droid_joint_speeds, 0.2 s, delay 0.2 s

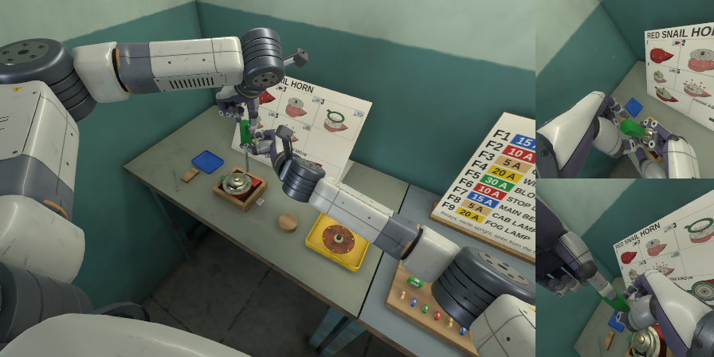R joints 59 -1 -80 78 1 -30 138, 573 290 217, 4 95 -31, 100 -4 0, 11, tips 15 29 124, 15 65 125, 7 45 63, -10 43 56, -22 42 51. L joints 98 48 -94 104 61 -104 110, 573 297 272, 0 0 -100, -52 -86 0, 28, tips 15 -17 124, 15 -76 125, 6 -43 74, -10 -40 66, -21 -39 59. Torso joints 775. Base. Head 24 48. Camera 122 32 645, 61 27 -74, 41 -91 0

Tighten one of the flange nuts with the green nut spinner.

[0.00, 0.00, 0.00, 0.00, 0.00, 0.00, 0.00, 1.00, 0.000, 0.000, 0.000, 0.000, 0.000, 0.000, 0.000, 0.000, 0.000, 0.000, 0.000, 0.000, 0.000, 0.000, 0.000, -0.02, 0.00, 0.00, 0.01, -0.01, 0.01, 0.02, 0.71, 0.000, 0.000, 0.000, 0.000, 0.000, 0.000, 0.000, 0.000, 0.000, 0.000, 0.000, 0.000, 0.000, 0.000, 0.000, 0.000, 0.000, 0.000, 0.00, 0.00, 0.00]
